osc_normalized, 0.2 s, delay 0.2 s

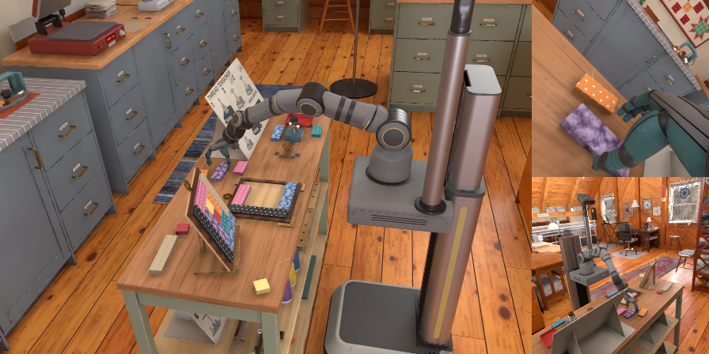R 678 -107 822, 0 0 -100, 100 -5 0, 64, tips 13 1 105, 18 77 106, 4 77 106. Base. Camera 103 1377 1796, 22 -81 -55, -97 -23 -5

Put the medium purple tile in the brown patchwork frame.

[-0.006, 0.002, -0.078, 0.000, 0.000, 0.000, -0.37, 0.000, 0.013, 0.000, 0.000, -0.013, 0.000, 0.000, -0.020, 0.000, 0.000, 0.000, 0.000]
